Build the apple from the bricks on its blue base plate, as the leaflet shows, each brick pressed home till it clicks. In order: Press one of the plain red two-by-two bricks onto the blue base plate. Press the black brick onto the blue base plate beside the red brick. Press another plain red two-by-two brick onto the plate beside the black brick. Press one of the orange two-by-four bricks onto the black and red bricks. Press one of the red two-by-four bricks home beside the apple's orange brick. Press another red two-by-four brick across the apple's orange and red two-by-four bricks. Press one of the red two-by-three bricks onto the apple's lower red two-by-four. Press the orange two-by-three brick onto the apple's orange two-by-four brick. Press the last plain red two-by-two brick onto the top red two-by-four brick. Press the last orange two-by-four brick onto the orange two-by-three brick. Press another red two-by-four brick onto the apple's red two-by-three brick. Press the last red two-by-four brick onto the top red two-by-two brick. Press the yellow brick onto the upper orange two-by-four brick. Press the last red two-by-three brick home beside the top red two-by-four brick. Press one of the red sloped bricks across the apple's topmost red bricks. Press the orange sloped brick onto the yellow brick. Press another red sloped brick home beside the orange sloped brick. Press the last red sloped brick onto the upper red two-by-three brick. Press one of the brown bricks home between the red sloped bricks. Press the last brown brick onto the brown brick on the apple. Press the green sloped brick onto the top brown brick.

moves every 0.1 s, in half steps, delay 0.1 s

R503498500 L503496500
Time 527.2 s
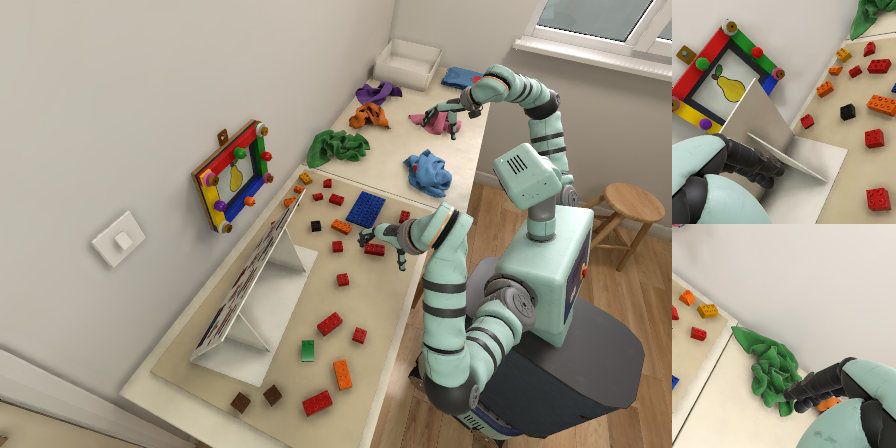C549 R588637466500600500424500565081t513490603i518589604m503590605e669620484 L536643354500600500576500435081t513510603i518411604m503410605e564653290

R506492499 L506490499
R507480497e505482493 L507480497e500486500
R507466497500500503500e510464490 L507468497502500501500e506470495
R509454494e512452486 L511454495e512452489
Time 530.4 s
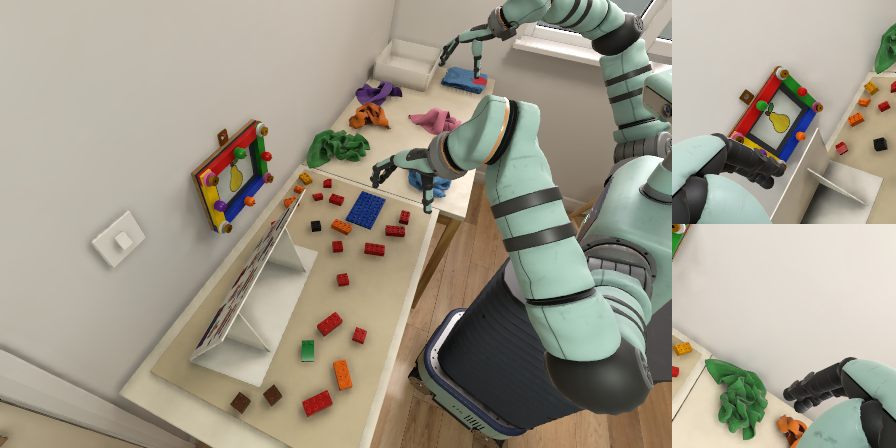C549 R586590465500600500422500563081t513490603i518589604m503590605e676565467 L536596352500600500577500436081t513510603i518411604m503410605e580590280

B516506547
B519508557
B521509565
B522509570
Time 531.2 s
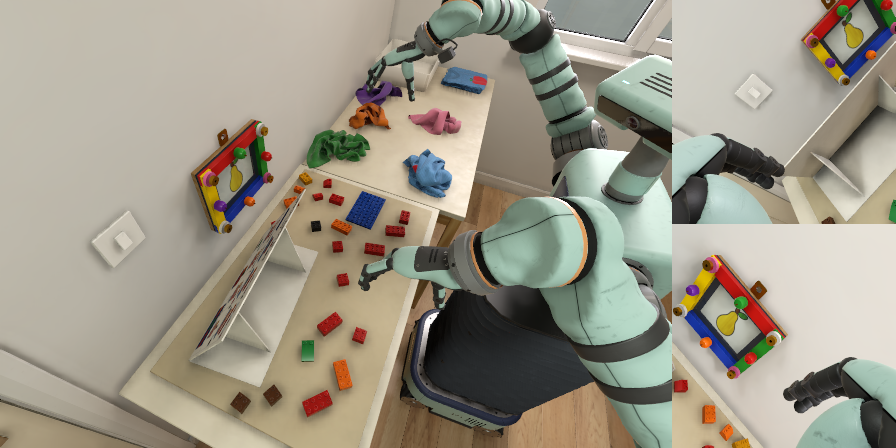C549 R539590429500600500405500533081t513490603i518589604m503590605e622565462 L531596306500600500594500467081t513510603i518411604m503410605e598590253

L506494502 B518507554
B514506544
B510504532
B506502518
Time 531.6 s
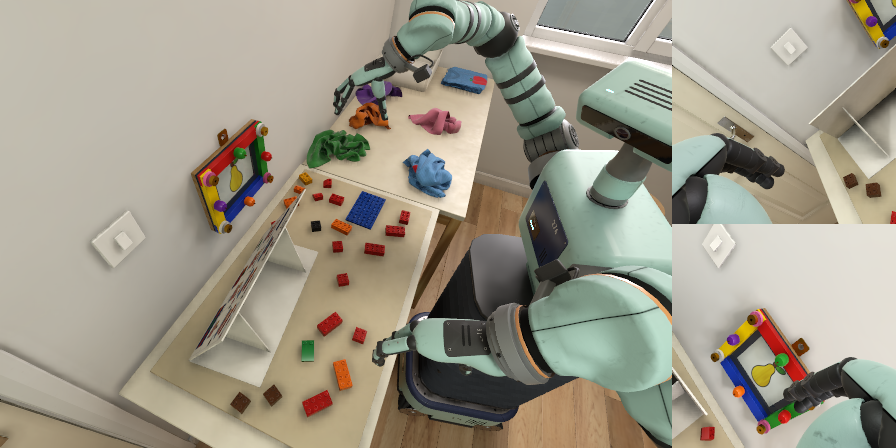C549 R520591404500600500401500515081t513490603i518589604m503590605e598565453 L534596282500600500599500485081t513510603i518411604m503410605e609590243

R507496505
hold
hold
hold
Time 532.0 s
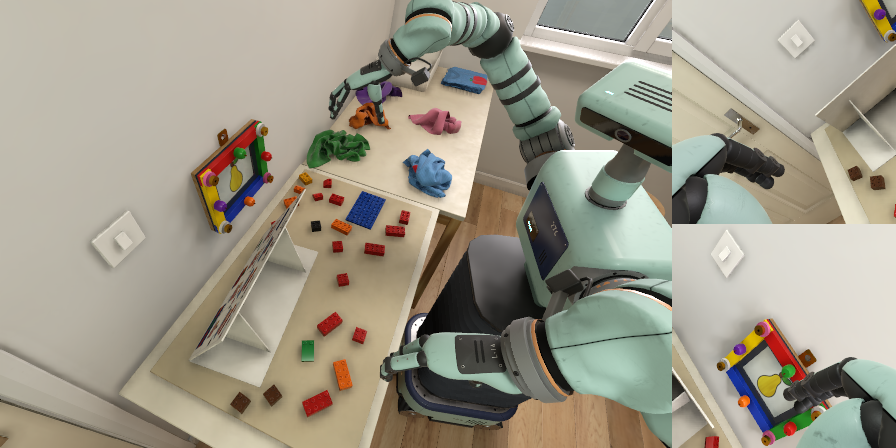C549 R519590402500600500401500513081t513490603i518589604m503590605e593565451 L536596279500600500599500486081t513510603i518411604m503410605e612590241

hold
hold
hold
hold
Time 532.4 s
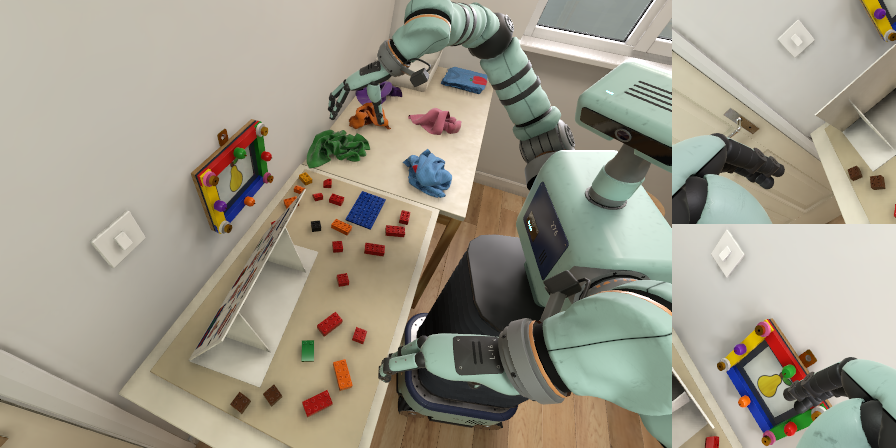C549 R518590402500600500401500513081t513490603i518589604m503590605e593565451 L535596279500600500599500486081t513510603i518411604m503410605e612590241

L505496503
R503498502 L503498500500498500500
L502502490506492499500
L502510477512484496500
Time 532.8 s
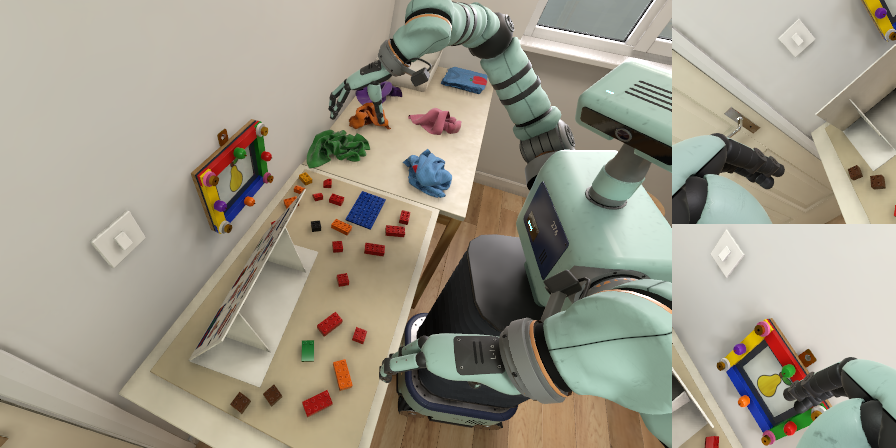C549 R518590402500600500401500513081t513490603i518589604m503590605e593565451 L535596279500600500599500487081t513510603i518411604m503410605e612590241

L503520465518476495500
L500530458526468494500e507540480
L497544459532464489500e501556478
L490560469538462485500e491564481
